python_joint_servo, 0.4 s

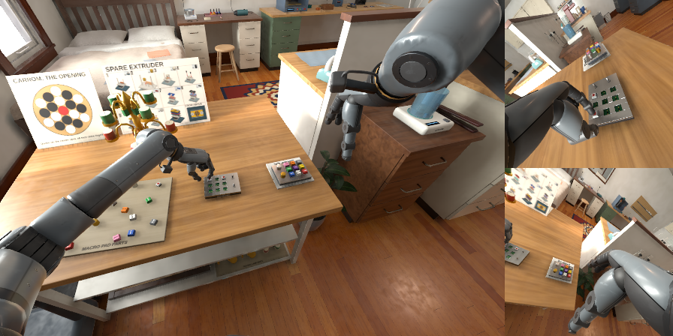R joints 58 70 -24 118 -110 97 -129, 491 -155 1142, 0 0 -100, 100 0 0, 96, tips 17 -13 122, 29 106 123, 6 107 125, -18 107 121. L joints 32 48 -30 89 78 -62 -32, 620 216 843, 0 -5 -100, -55 83 -4, 9, tips 17 -28 123, 25 -63 124, 6 -44 75, -13 -40 66. Torso joints 649. Camera 128 5 1405, 69 5 -72, 7 -100 0
right.servo_j([1.015, 1.224, -0.419, 2.066, -1.924, 1.697, -2.252])
right.gripper.move(0.096)
right.move_thumb(0.017, -0.013, 0.122)
right.move_index(0.029, 0.106, 0.123)
right.move_middle(0.006, 0.107, 0.125)
right.move_ring(-0.018, 0.107, 0.121)
left.servo_j([0.553, 0.839, -0.528, 1.557, 1.358, -1.074, -0.560])
left.gripper.move(0.009)
left.move_thumb(0.017, -0.028, 0.123)
left.move_index(0.025, -0.063, 0.124)
left.move_middle(0.006, -0.044, 0.075)
left.move_ring(-0.013, -0.040, 0.066)
torso.move(0.649)

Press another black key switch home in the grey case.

right.servo_j([1.017, 1.225, -0.417, 2.066, -1.922, 1.699, -2.252])
left.servo_j([0.557, 0.883, -0.517, 1.611, 1.366, -1.107, -0.511])
left.gripper.move(0.011)
left.move_thumb(0.017, -0.029, 0.123)
left.move_index(0.025, -0.067, 0.126)
left.move_ring(-0.013, -0.040, 0.067)
